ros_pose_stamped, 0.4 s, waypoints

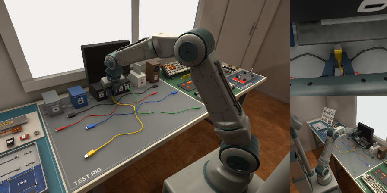R 627 244 43, 30 4 -95, 12 -99 0, 15. Camera -73 477 505, 71 -45 -54, -51 -86 4
pose: {position: {x: 0.6274, y: 0.2445, z: 0.0430}, orientation: {x: -0.987, y: -0.059, z: -0.152, w: 0.011}}
gripper: {position: 0.0147}

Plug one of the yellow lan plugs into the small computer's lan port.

pose: {position: {x: 0.6259, y: 0.2446, z: 0.0435}, orientation: {x: -0.986, y: -0.059, z: -0.154, w: 0.012}}
gripper: {position: 0.0002}
